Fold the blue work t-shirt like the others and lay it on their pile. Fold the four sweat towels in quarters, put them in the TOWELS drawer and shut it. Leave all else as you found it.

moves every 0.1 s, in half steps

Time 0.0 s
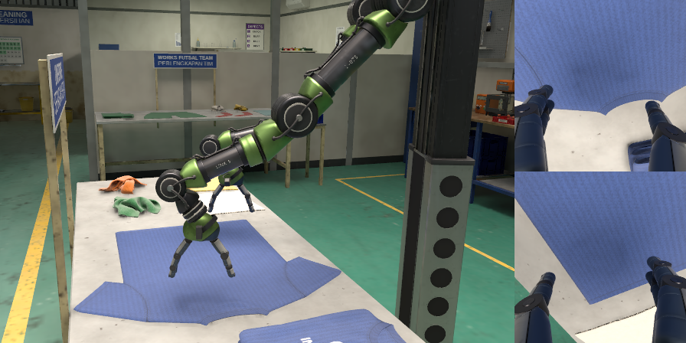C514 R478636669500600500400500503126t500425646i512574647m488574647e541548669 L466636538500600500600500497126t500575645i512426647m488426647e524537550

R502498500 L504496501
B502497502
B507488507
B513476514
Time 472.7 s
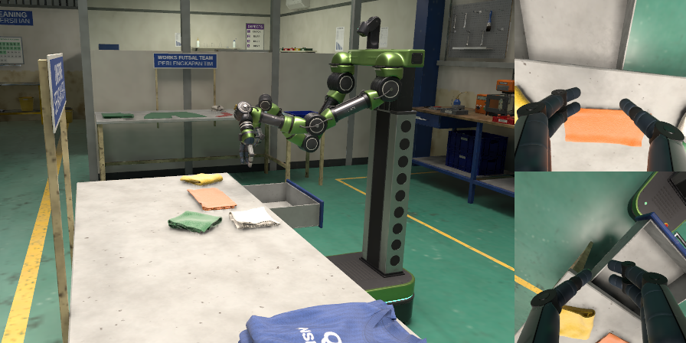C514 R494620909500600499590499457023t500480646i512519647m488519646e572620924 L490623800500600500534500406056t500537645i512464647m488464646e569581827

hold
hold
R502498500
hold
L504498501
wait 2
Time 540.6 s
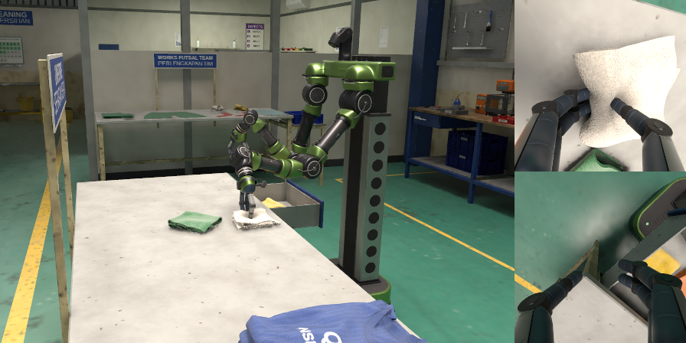C514 R475641912500600500593500464051t500466645i512533646m488533647e553645913 L493656711506599484535483408026t500523645i512480647m488482647e557622779

Li500506499m500507499
Li500506499m500507499
Li500506499m500507499
Lt500499500i500506500
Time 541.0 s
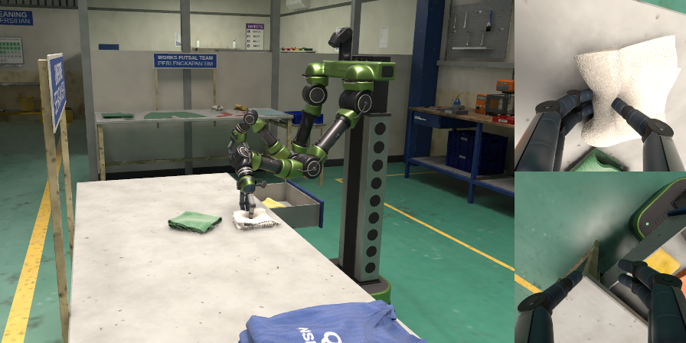C514 R475641913500600500593500464051t500466645i512533646m488533647e553645913 L493656711506599484535483408023t500525646i512484647m488486647e557622779

Lm500507500
Lt500499500i500506500
Lt500499500i500507499m500507499
Li500507499m500509499
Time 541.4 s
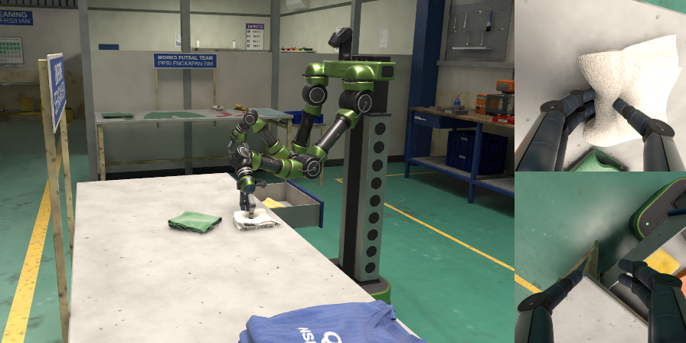C514 R475641913500600500593500464051t500466645i512533646m488533647e553645913 L493656711506599484535483408021t500526646i512487648m488489648e557622779

Lt500499500i500508499
Lm500509498
Li500507499m500503498
Lt500498499i500508499
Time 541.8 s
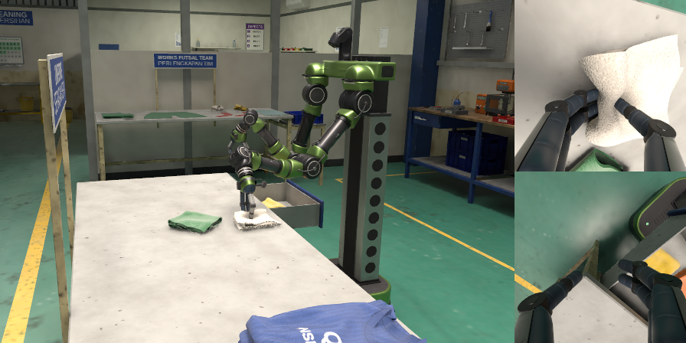C514 R475641912500600500593500464051t500466645i512533646m488533647e553645913 L493656711506599484535483408020t500529646i512491648m488493648e557622779

hold
Lt500498500i500508499
Lt500490498i500508496m500509497
Lt500480494i500515492m500516493
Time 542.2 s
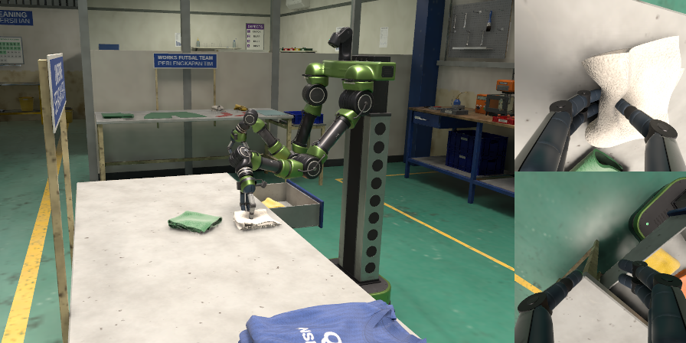C514 R475641912500600500593500464051t500466645i512533646m488533647e553645913 L493656711506598484535483408017t500529646i512495647m488494647e557622779

Lt500471488i500521487m500522488
Lt500472489m500520489
hold
Li500518490
hold
L503502503
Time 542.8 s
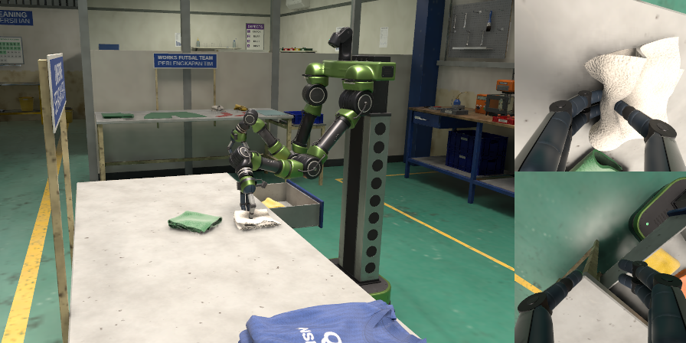C514 R475641912500600500593500464051t500466645i512533646m488533647e553645913 L493656710506599484535483408011t500525644i512497646m488498645e557622779

L503496503
L503492503
L502486500
R501498502500502500500 L502482500
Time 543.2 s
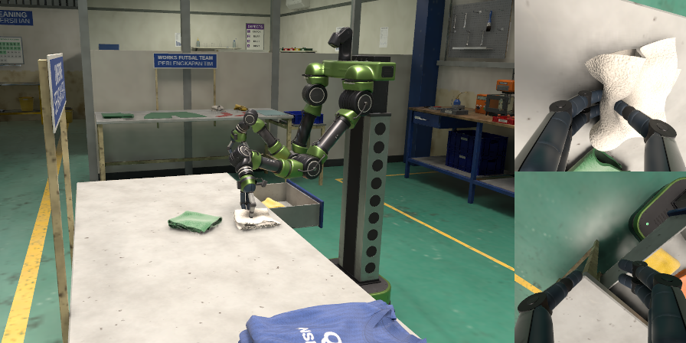C514 R475641912500600500593500464051t500466645i512533646m488533647e553645913 L494655710506599484535483408011t500525644i512497646m488498645e557622779

L502478500
R501498504 L502474500
R501500504 L502470500
R499498506 L502466500
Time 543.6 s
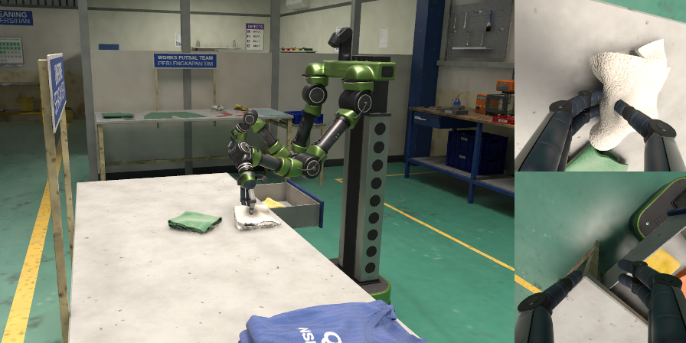C514 R475640913500600500593500463051t500466645i512533646m488533647e553645913 L494650710506599485535484408011t500525644i512497646m488498645e556621778

R499498506 L501462502
R498498508500502500500 L501458502
R498498508 L501456502500502500500
R498498510 L503452503500506500500
